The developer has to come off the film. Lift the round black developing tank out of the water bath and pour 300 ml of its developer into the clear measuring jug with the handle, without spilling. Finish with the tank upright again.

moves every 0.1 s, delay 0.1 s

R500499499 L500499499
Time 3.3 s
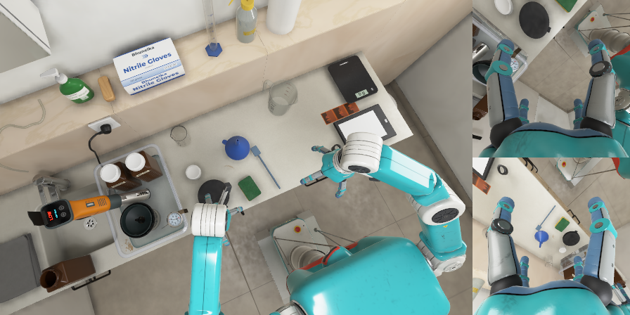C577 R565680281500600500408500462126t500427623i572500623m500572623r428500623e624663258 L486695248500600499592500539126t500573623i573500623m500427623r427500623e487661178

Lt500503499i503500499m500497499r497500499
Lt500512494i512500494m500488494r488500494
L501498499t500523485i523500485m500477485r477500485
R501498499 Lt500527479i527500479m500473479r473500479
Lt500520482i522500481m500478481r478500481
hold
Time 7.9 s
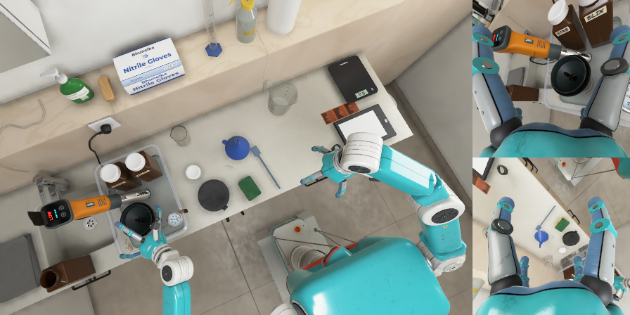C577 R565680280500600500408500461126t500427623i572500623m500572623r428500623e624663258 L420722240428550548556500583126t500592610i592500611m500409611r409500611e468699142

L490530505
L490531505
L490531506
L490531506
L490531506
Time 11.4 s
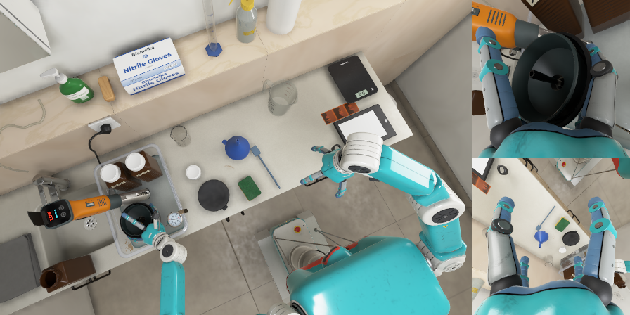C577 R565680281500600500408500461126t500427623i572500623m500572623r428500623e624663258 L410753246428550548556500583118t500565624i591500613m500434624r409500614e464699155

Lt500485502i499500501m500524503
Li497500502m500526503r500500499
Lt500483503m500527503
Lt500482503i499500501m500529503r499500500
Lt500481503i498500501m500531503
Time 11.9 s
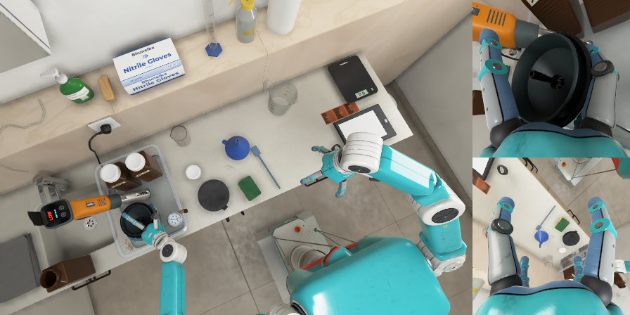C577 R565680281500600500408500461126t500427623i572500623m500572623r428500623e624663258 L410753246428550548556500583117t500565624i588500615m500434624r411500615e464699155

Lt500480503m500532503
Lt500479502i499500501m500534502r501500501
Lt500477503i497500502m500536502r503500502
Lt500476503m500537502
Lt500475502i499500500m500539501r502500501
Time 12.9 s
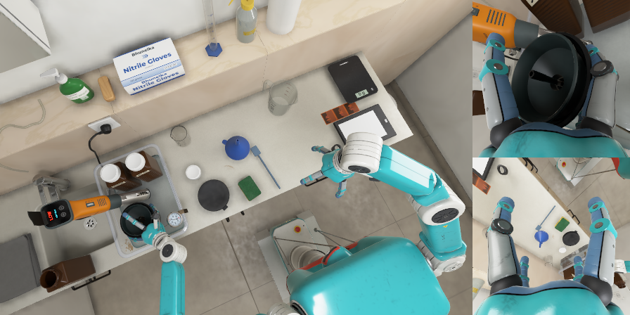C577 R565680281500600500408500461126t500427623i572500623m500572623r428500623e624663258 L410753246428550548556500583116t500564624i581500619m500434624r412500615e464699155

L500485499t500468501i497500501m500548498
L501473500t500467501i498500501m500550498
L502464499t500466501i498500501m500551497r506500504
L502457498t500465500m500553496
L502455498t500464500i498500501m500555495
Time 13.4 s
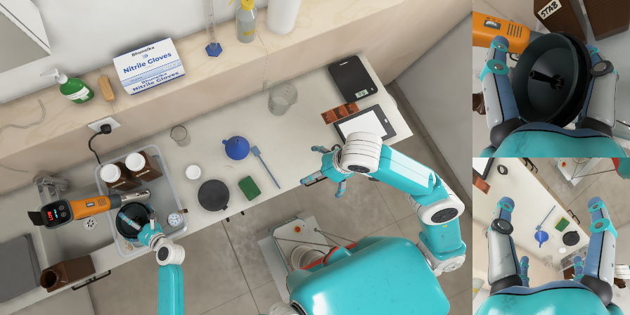C577 R565680281500600500408500461126t500427623i572500623m500572623r428500623e624663258 L410741246428550548556500583116t500564624i578500620m500435624r412500615e465698151

L502453499
L502455499
L501458498
L502462498
L502470499
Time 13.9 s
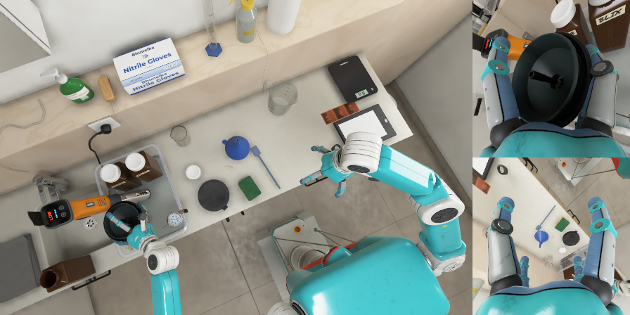C577 R565680281500600500408500461126t500427623i572500623m500572623r428500623e624663258 L410719246428550548556500583116t500564624i577500621m500435624r413500616e466696149

L502479499t500464500i499500501
L501488499t500462498m500558492
hold
hold
hold
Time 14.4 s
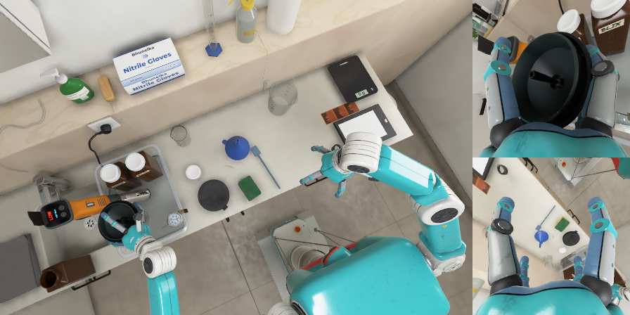C577 R565680281500600500408500461126t500427623i572500623m500572623r428500623e624663258 L410715246428550548556500583115t500564624i576500622m500435624r413500616e466695150

hold
hold
L502496498
hold
hold
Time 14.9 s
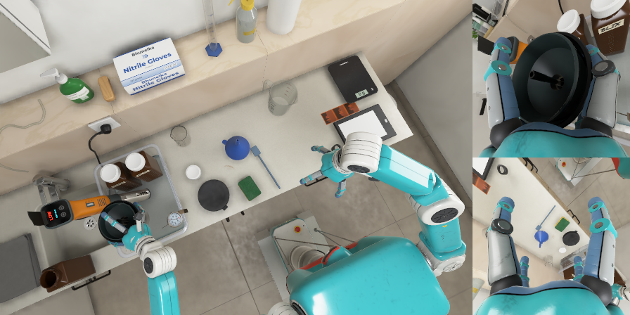C577 R565680281500600500408500461126t500427623i572500623m500572623r428500623e624663258 L410715246428550548556500583115t500564624i576500622m500435624r413500616e466695150

hold
hold
hold
Rt500496498i504500498m500504498r496500498
Rt500485492i515500492m500515492r485500492
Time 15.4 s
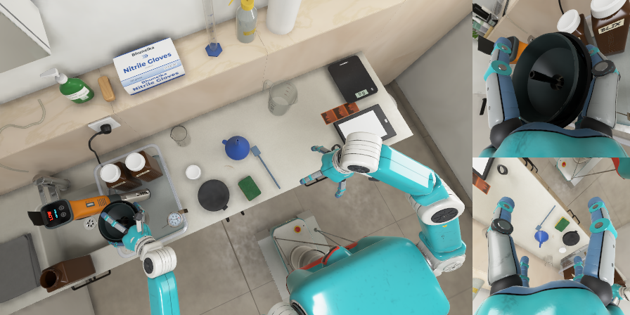C577 R565680281500600500408500461126t500427623i573500623m500573623r427500623e624663258 L410715246428550548556500583115t500564624i576500622m500435624r413500616e466695150

Rt500475483i526500483m500526483r474500483 L502496499
Rt500474479i527500478m500527478r473500478
Rt500482484i519500482m500519482r481500482
hold
hold
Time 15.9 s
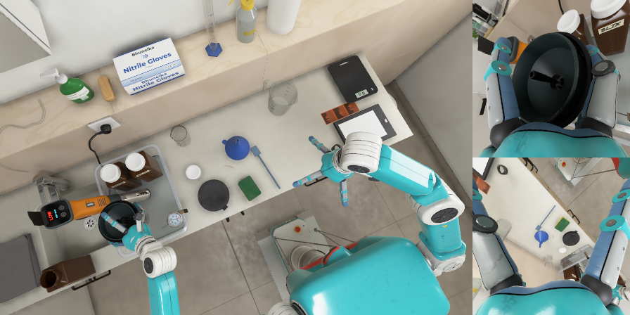C577 R565680281500600500408500461126t500397602i601500604m500601604r399500604e624663258 L410715246428550548556500583115t500564624i576500622m500435624r413500616e466695150

Rt500498497
Rt500500501i502500498m500502498r498500498
R503500500500499501500t500512510i493500506m500493506r507500506 L505496502
R505502502501498502500t500511509i491500507m500491507r509500507 L509496505501501501500
R508504504501497504500t500504504i499500501m500499501r501500501 L516495512
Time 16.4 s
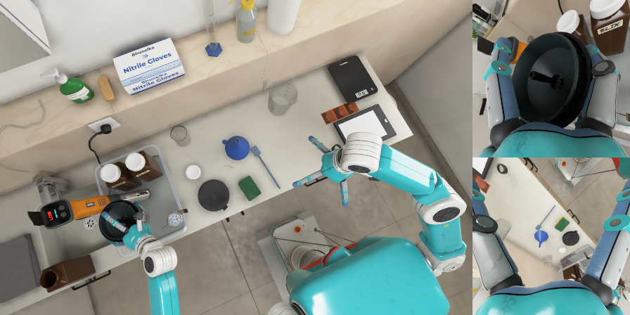C577 R566681281499600501408499460126t500405608i596500608m500596608r404500608e626662260 L411715247428550549556500583115t500564624i576500622m500435624r413500616e466695150

R511506506502495505500t500506505i488500509m500488509r512500509 L521495518500502500500e500492512
R514510509502494507500t500501500i497500502m500497502r503500502 L528495525500503500500e501488518
R517513511503492509500t500500499 L534495530500504500500
R519514512503491509500t500499498 L538495533500504500500
R520515512503491509500t500501501 L539495534500504500500
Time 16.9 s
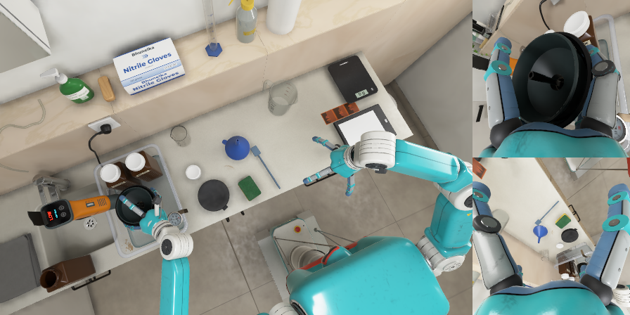C577 R572687287485599504415489448126t500406609i592500611m500592611r408500611e646659269 L426714262431550553561500579115t500564624i576500622m500435624r413500616e467689161

R519515512503491510500t500501500i499500501m500499501r501500501e542504516 L541496532501506501500
R519515512504491510500t500501501i500500499m500500499r500500499e541506514 L544496528501507501500
R519515512505491509500m500500499r500500499e538509513 L547496523500509500500
R519515512505491509500i501500499m500501499r499500499e537511512 L548496519500512500500
R519515512505491509500 L549497518500513501500
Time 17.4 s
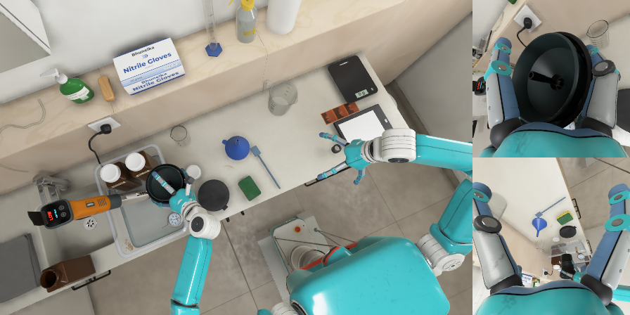C577 R582697294467594508428480434126t500408610i590500612m500590612r410500612e668663277 L450715277440550563572500569115t500564624i576500622m500435624r413500616e469684172

R519515512505491509500 L550497517501512501500
R519516512505492509500 L550498517500512500500e506492516
R519516513506492509500 L549497517500513500500e507492517
R519515512507492509500 L549496517501513500500e508492518
R519515512507492509500 L550498517500513500500e509492521
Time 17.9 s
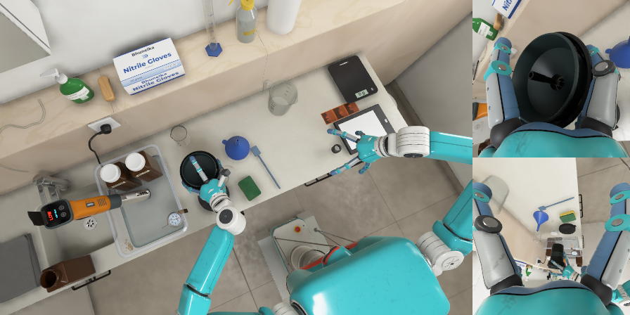C577 R591706302450586511443478421126t500408610i592500611m500592611r408500611e687673281 L477715288456550575586500550115t500564624i576500622m500435624r413500616e472680181

R519515512507492509500 L549497517500512501500e509493522
R519515512507493509500 L549497517501512501500e511493523
R519516512507493509500 L548497517501512500500e512494523
R519516512508493509500 L549497517500513500500e513495524
R518515513508493509500 L549497517500513500500e514495525
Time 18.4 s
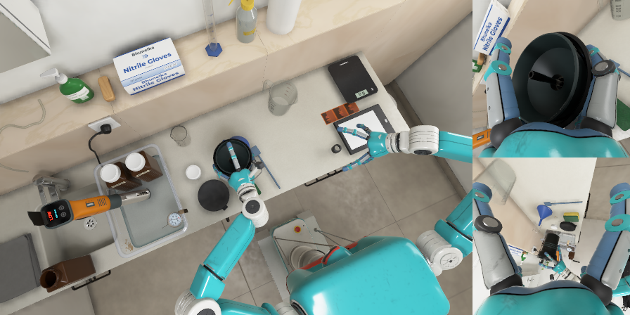C577 R600715309435575514459481411126t500408610i592500611m500592611r408500611e703684280 L504716298474550583596500529115t500564624i576500622m500435624r413500616e478677194

R518515513508493508500 L549497517500513500500e515496526
R518516512509494508500 L548497517501512500500e516497526
R518516512509494509500 L548498517501512500500e518498526
R518516512509494509500 L548498517501512501500e519499526
R518517512509494508500 L548497517500513501500e520500525
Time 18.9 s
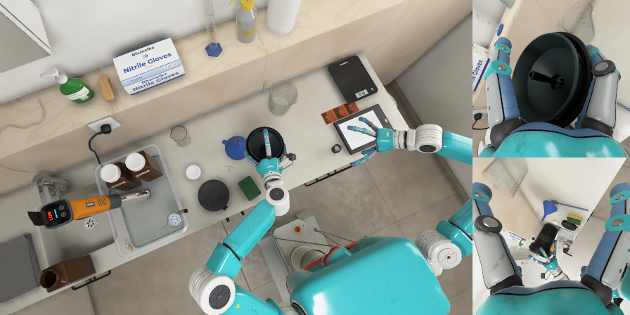C577 R609724317422560517472491404126t500408610i592500611m500592611r408500611e715693275 L530716309494550587600501507115t500564624i576500622m500435624r413500616e487675208

R513520513509495508500 L549497517500513500500e522501525
R507524513508496507500 L548497517501512500500e523502525
R498524509506497505500 L548499518501512500500e524503525
R491520505 L547502518500512500500e525505525
R490514502501499501500 L543512515499509500500e524510525
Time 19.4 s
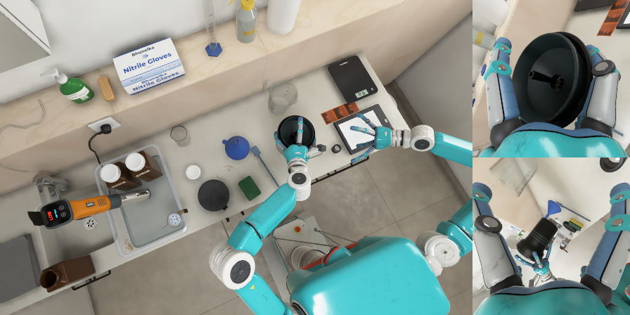C577 R611737323415550518480500402126t500408610i592500611m500592611r408500611e717700277 L557718320514550585599501484115t500564624i576500622m500435624r413500616e500677222

R493508500 L537524513499506500500e523516526
R496503499 L530535511499503500500e521521525
L525539509499501500500e520524524
L521542507499500501500e517527522
L517542506499500501500e514528519
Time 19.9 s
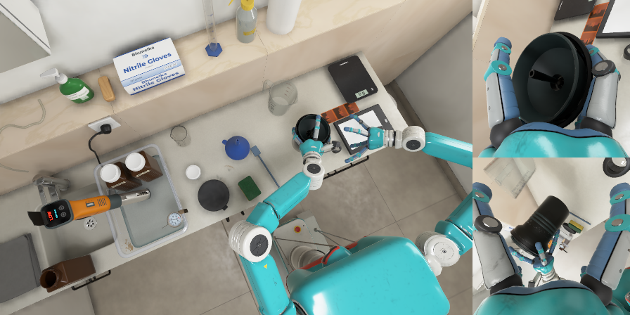C577 R608739323415550517480500402126t500408610i592500611m500592611r408500611e716701279 L573738326518553583598501478115t500564624i576500622m500435624r413500616e512688235

L510538503499500500500e509526515
L504530501e503523510
L501521499e501516506
L501513498
L501503498
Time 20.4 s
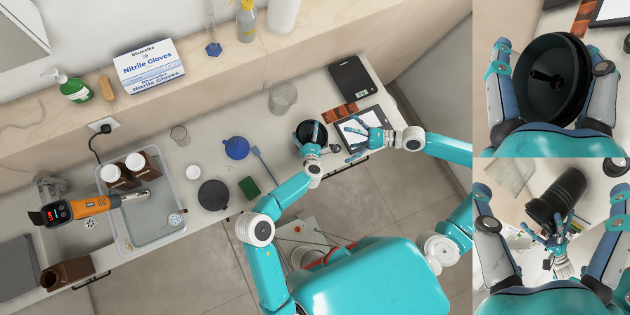C577 R608739323415550517480500402126t500408610i592500611m500592611r408500611e716701279 L576754328518554582598500478115t500564624i576500622m500435624r413500616e514699240

hold
L500500498
hold
hold
hold
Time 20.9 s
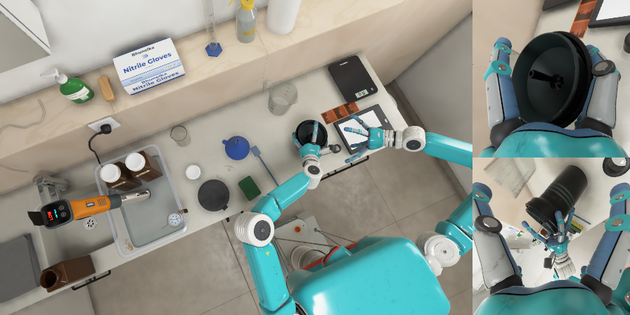C577 R608739323415550517480500402126t500408610i592500611m500592611r408500611e716701279 L576755328519553583598500478115t500564624i576500622m500435624r414500617e514700240

hold
R501497498
hold
hold
hold
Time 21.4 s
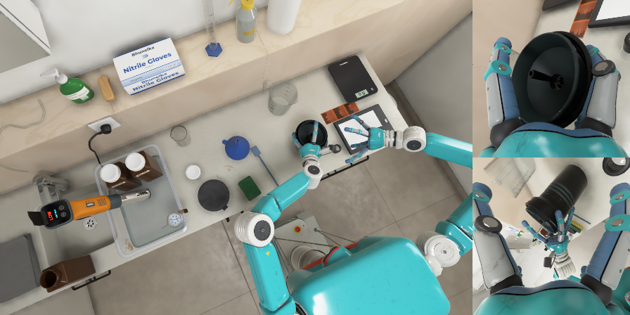C577 R609739323415550517480500402126t500408610i592500611m500592611r408500611e716701278 L576755328519553582598500478115t500564624i576500622m500435624r414500617e514700240

L500497499
hold
hold
hold
L500497498
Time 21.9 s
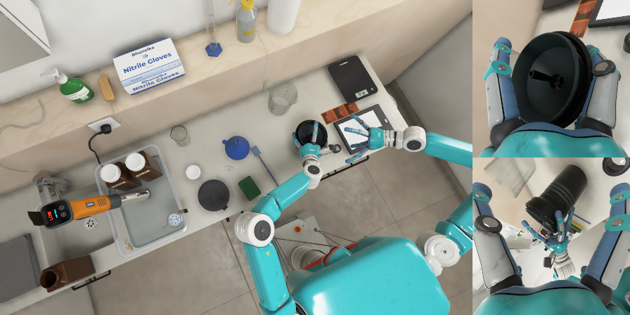C577 R609739323415550517480500402126t500408610i592500611m500592611r408500611e716701278 L576755328519554582598500478115t500564624i576500622m500435624r414500617e514700240

hold
hold
hold
L500498499500500500500t500469500m500548497
Lt500488502m500519503r501500501
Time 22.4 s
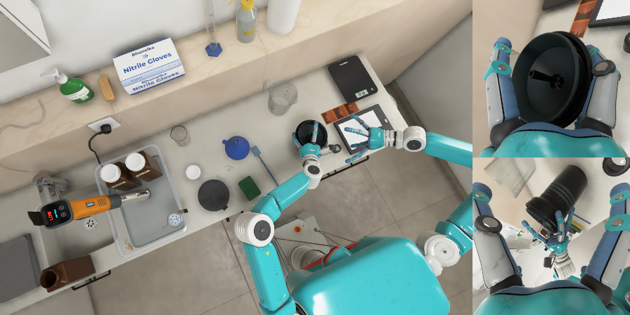C577 R609739323415550517480500402126t500408610i592500611m500592611r408500611e716701278 L576755328519554582598500478115t500564624i576500622m500435624r414500617e514700240

Lt500501500m500499500r501500500
Lt500502500m500498500
Lt500502501m500498501r502500501
Lt500503501m500498501r500500499
Lt500505500i509500495m500497500r495500497
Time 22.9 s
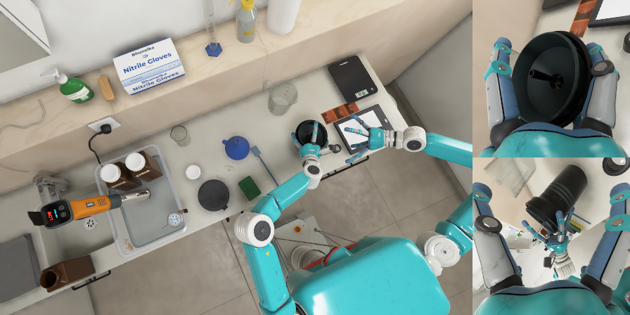C577 R609739323415550517480500402126t500408610i592500611m500592611r408500611e716701278 L576754327519554582598500478125t500569624i576500622m500430624r415500618e514699240

L501499500t500505499i512500493m500498500r488500491
L501499500t500504499i514500491m500498500r490500492
Li511500492m500499500r495500496
Li509500494r496500497
L500499495
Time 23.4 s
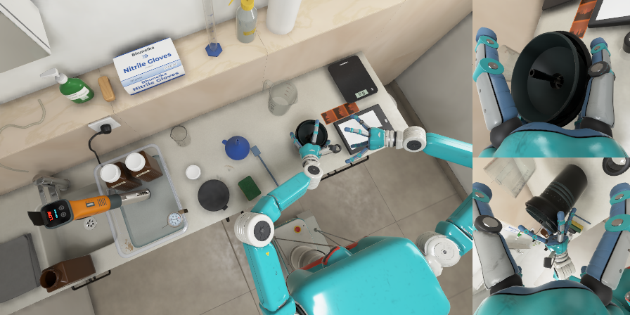C577 R609739323415550517480500402126t500408610i592500611m500592611r408500611e716701278 L576754327519554582598500478126t500576622i592500612m500425623r408500613e514700240

L499498488t500498500i504500497
L497494478t500498500m500502500r497500497
L494487470500500501500
L493478465
L493470463e483472480
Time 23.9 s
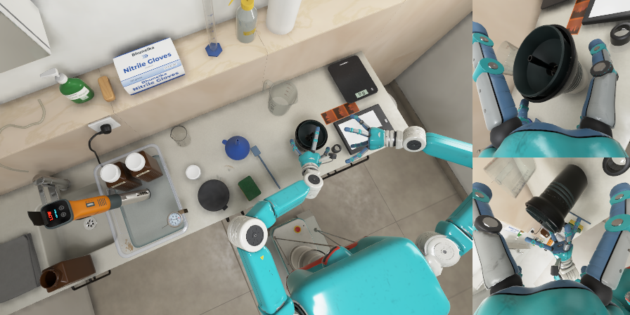C577 R609739323415550517480500402126t500408610i592500611m500592611r408500611e716701278 L574750315518554582598501478126t500573623i596500609m500428623r404500609e506694236

L493466463e485469477
L492465464e484471475
L482468469e479477472
L471472476e474481468
L462479484e471487465
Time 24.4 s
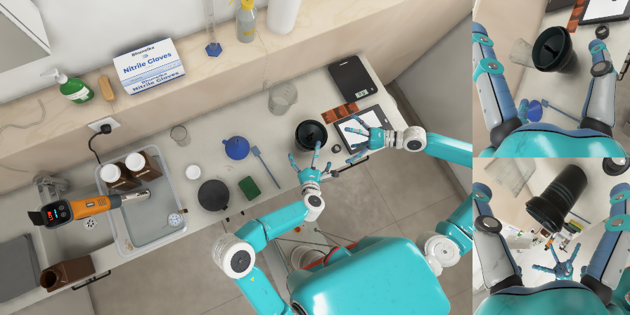C577 R609739323415550517480500402126t500408610i592500611m500592611r408500611e716701278 L565733298518554582598500478126t500573623i596500609m500427623r404500608e495680221

L456483489
L454485491
L453485491
L453486491e477498461
L454486492e482498462
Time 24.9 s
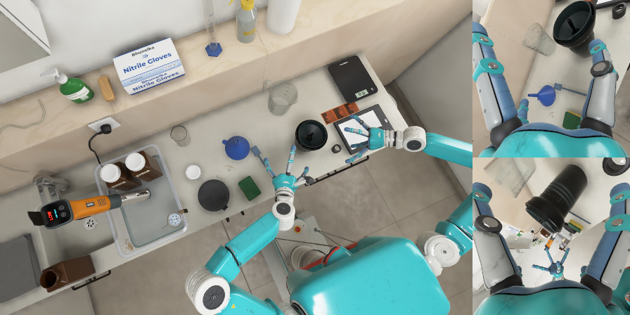C577 R609739323415550517480500402126t500408610i592500611m500592611r408500611e716701278 L540725293518554582598500478126t500573623i596500609m500427623r404500608e480678200

L458486493e485500466
L463488493e488501471
L473491495
L483494497
L492496498
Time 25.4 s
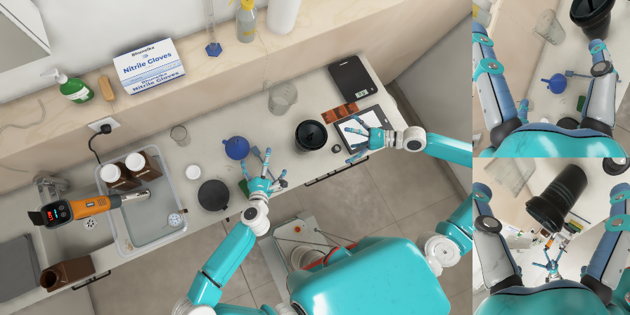C577 R609739323415550517480500402126t500408610i592500611m500592611r408500611e716701278 L522720291519554582598500478126t500573623i596500609m500427623r404500608e474679187

hold
hold
hold
R496501500
R490503501
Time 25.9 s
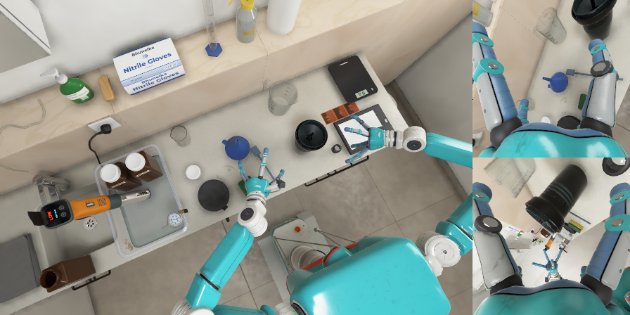C577 R608739323415550517480500402126t500408610i592500611m500592611r408500611e715701279 L522720290518554582598500478126t500573623i596500609m500427623r404500608e474679186

R482507503
R476510505
R472512505500500499500
R469513506
R468514505
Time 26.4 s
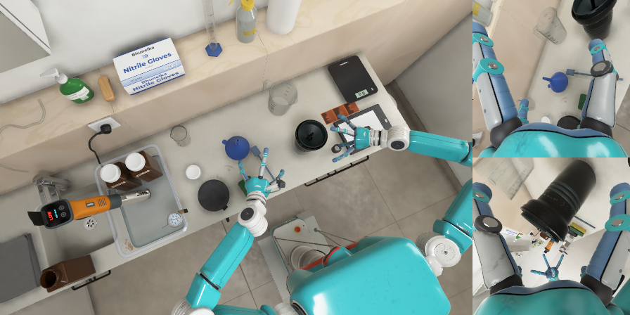C577 R595745326415550517480500402126t500408610i592500611m500592611r408500611e704702288 L522720290518554582598500478126t500573623i596500609m500427623r404500608e474679186

R469514505
R471512505e469499514
R474512505e472499511
R481509503
R488505502
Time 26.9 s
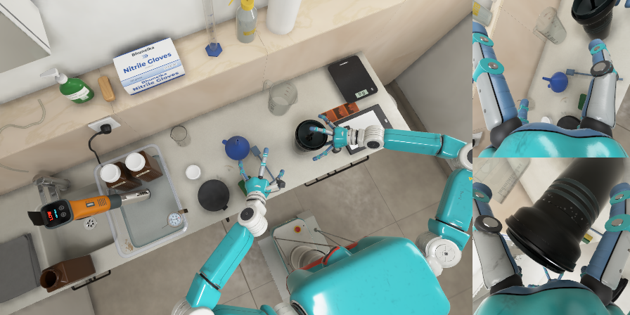C577 R580753329415550517480500402126t500408610i592500611m500592611r408500611e689703295 L522720290518554582598500478126t500573623i596500609m500427623r404500608e474679186

R495501501
hold
hold
hold
hold
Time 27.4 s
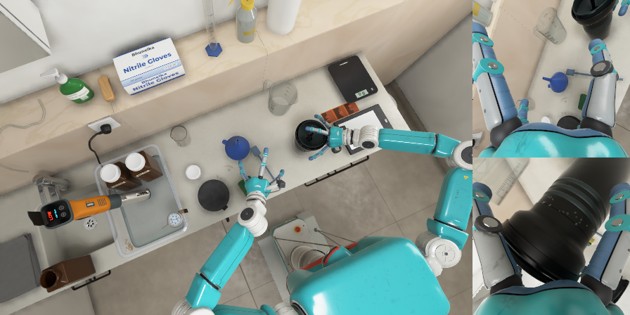C577 R578754329415550517480500402126t500408610i592500611m500592611r408500611e687703296 L522720291518554582598500478126t500573623i596500609m500427623r404500608e474679186

Rt500503502m500497502 L500499499
Rt500509507i502500500m500491507r498500500
Rt500515510i502500499m500485510r498500499
Rt500516510i503500498m500484510r497500498
Rm500488507
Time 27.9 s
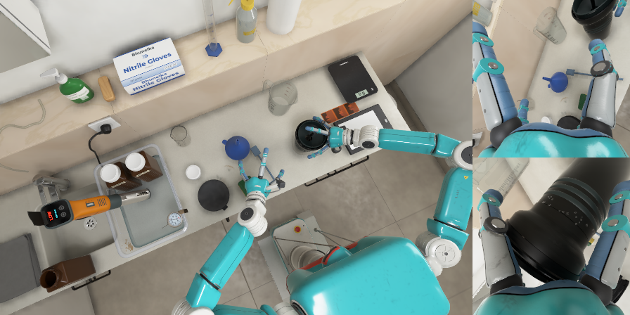C577 R578754329415550517480500402126t500422620i594500610m500580619r406500610e687703296 L522720291518554582598500478126t500573623i596500609m500427623r404500608e474679186

Ri502500499r498500499
Rt500504502
hold
Rt500507503m500490504
Rt500507503i498500501m500488504r502500501
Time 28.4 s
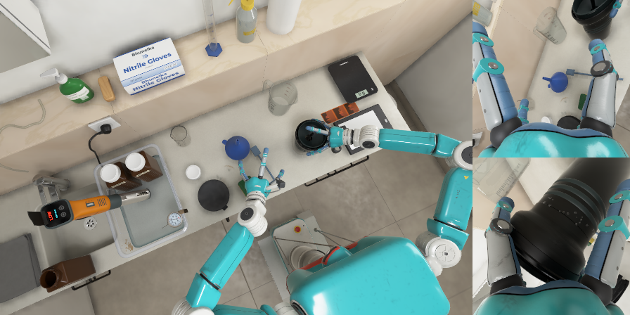C577 R579754329415550517480500402126t500428623i596500608m500572623r404500608e687703296 L522720291518554582598500478126t500573623i596500609m500427623r404500608e474679186

Rt500506502i498500502r502500502
Ri498500502m500493502r502500502
Rt500505501i497500503r503500503
Rt500506502i498500502m500493502r502500502
Rt500506502m500491502
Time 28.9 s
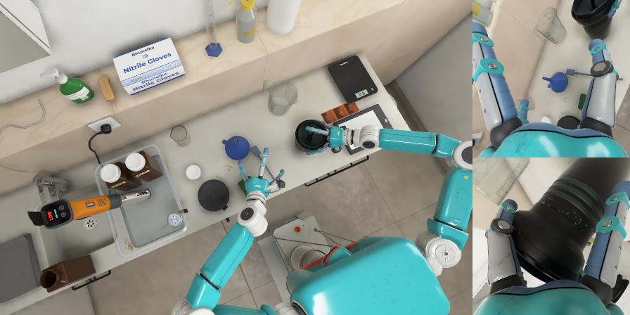C577 R579754329415550517480500402122t500432624i593500612m500567625r407500612e687703296 L522720291518554582598500478126t500573623i596500609m500427623r404500608e474679186

Rt500507502m500490502
Rt500509503i499500501m500489503r501500501
Rt500510503m500488503
Rt500511503m500486503
Rt500511503i499500501m500484504r501500501
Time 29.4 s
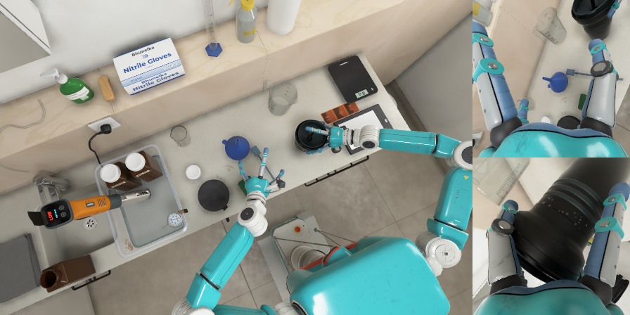C577 R579754329415550517480500402120t500433625i592500612m500566625r408500612e687703296 L522720291518554582598500478126t500573623i596500609m500427623r404500608e474679186

Rt500512503m500482504
Rt500513503i499500501m500480504r501500501
Rt500515503m500479503
Rt500516503i499500501m500477503r501500501
Rt500517503m500476503
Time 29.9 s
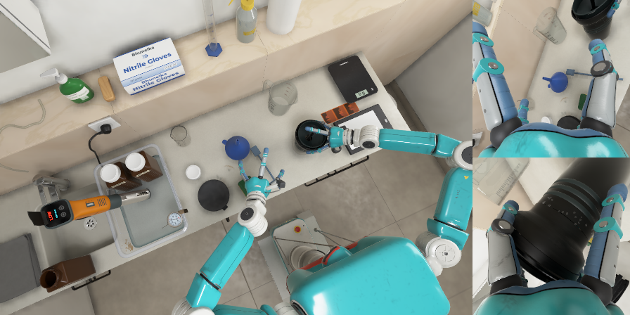C577 R579754329415550517480500402118t500433625i591500613m500565625r409500613e687703296 L522720291518554582598500478126t500573623i596500609m500427623r404500608e474679186

Rt500518503i499500501m500474503r501500501
Rt500519503m500472503
Rt500520503i499500501m500470503r501500501
Rt500521504m500469503
Rt500522504i499500501m500467503r501500501
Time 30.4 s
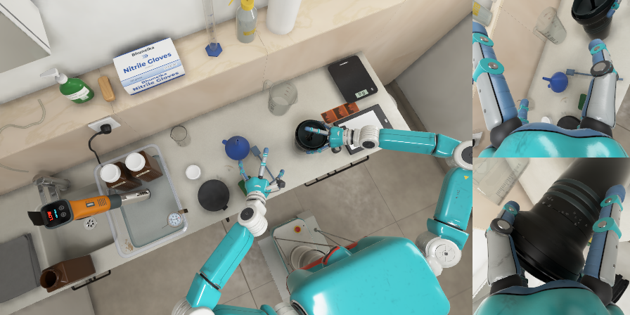C577 R579754329415550517480500402117t500434625i589500614m500565625r411500614e687703296 L522720291518554582598500478126t500573623i596500609m500427623r404500608e474679186

Rt500523503m500465502
Rt500524503i499500501m500464502r501500501
Rt500525503m500462502
Rt500526503m500460501r501500501
R499497498t500527503i498500501m500458501
